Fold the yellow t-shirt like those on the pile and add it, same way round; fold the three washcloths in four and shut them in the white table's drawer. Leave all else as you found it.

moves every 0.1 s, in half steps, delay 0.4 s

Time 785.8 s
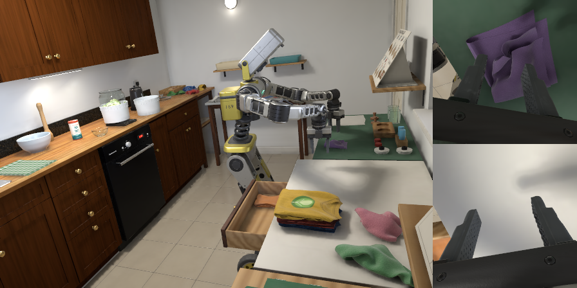C518 R605654632501600500594499466060e551584586 L650656715501600500559499419040e615610778

hold
hold
L500500498
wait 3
L500500500500506500500
L498500499500510502500
L495504497500512502500
L495506495500516500490
L493512496500520500500
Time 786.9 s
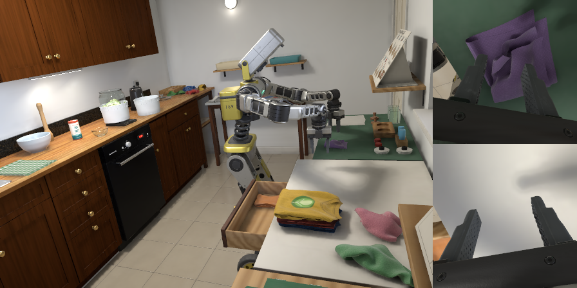C518 R605654632501600500594499466060e551584586 L650656715501600500559499419040e615610777

L493518496500522500500
L493524496500524500500
L493526496500526500492
L493530496500526500500
L493530496500522500500
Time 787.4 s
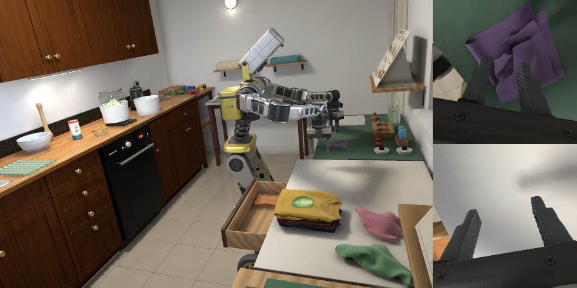C518 R605654632501600500594499466060e551584586 L649658714500600500547500412030e615610777

L495532497500516502500
L495534497500512502500
L495530497498508500500
L498524499498506499500
L500514500
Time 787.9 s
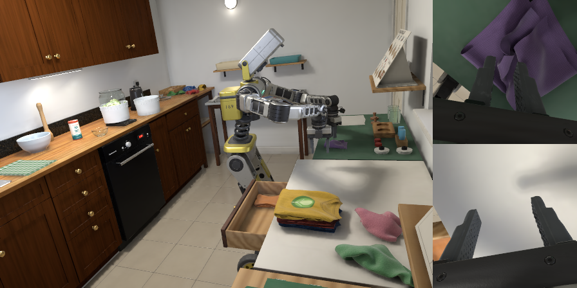C518 R605654632501600500594499466060e551584586 L647664713500600500528500404022e614613777

L500506500
hold
L500500500
hold
L500500500500500500491
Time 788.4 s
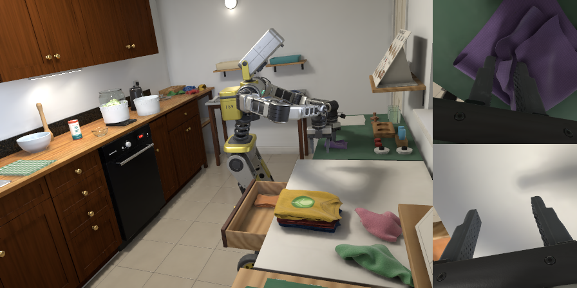C518 R605654632501600500594499466060e551584586 L646672712500600500519500402022e612615776

hold
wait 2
L500500500500500500493
L500500500500500500493
L500500500500500500495
hold
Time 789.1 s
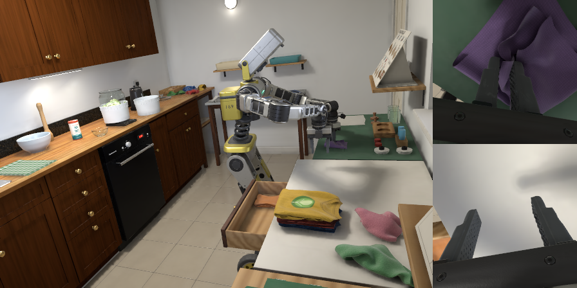C518 R605654632501600500594499466060e551584586 L646672712500600500519500402014e612615776

hold
hold
hold
hold
hold
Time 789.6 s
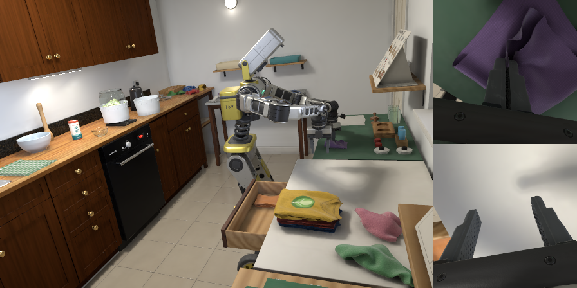C518 R605654632501600500594499466060e551584586 L646672712500600499519500402002e612615776

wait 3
L500498502500496500500
L500496502500492500500
L499494502498492500500
L499494504498490499500
L499494504498488499500
L499492504498488499500
L497492505498486499500
L498492507498484499500e499494515
L498492507496482499500
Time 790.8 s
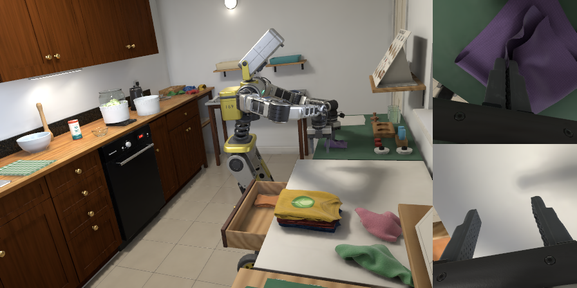C518 R605654632501600500594499466060e551584586 L646671713500600498525498403002e612615777

L498492507496480499500
L496494507495480497500
L496496509495478495500
L494496510493478496500
L495496512492478494500
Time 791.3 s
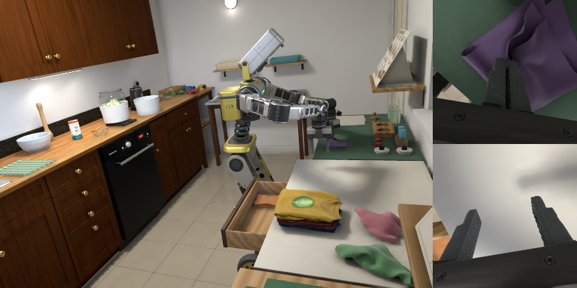C518 R605654632501600500594499466060e551584586 L646669714502600496538495408002e611615781

L495496512492476494500
L494496510492476494500
L494496510492476494500
L493498512492476494500
L492500510492478492500
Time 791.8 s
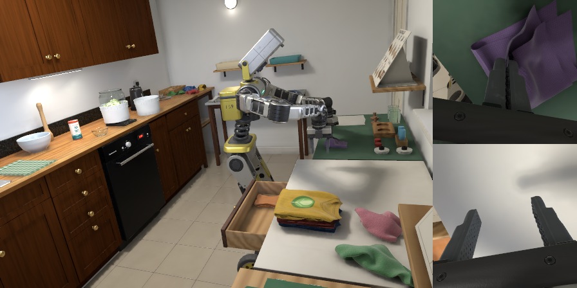C518 R605654632501600500594499466060e551584586 L644667717507599491556488418002e609616787

L494500510492480492500
L496500507492482492500
L496500507492484492500
L495504505494486491500
L497504505494486491500
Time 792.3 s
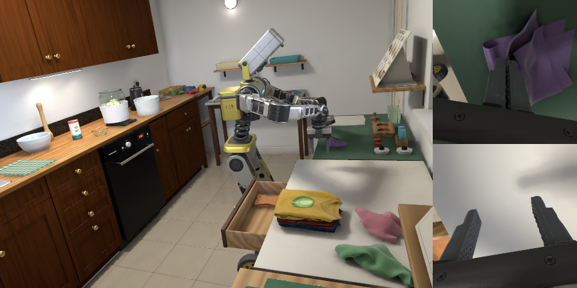C518 R605654632501600500594499466060e551584586 L643667720517598486572478434002e604618793

L497504503494488491500
L497502503496490491500
L497502505496492493500
L497504505497492495500
L499504502497492495500
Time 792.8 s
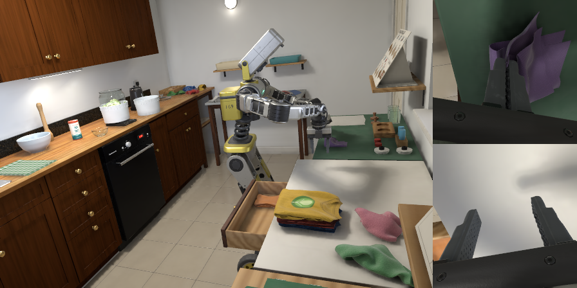C518 R605654632501600500594499466060e551584586 L641667722526595483578469446002e600620798

L498504500497492495500
hold
hold
hold
hold
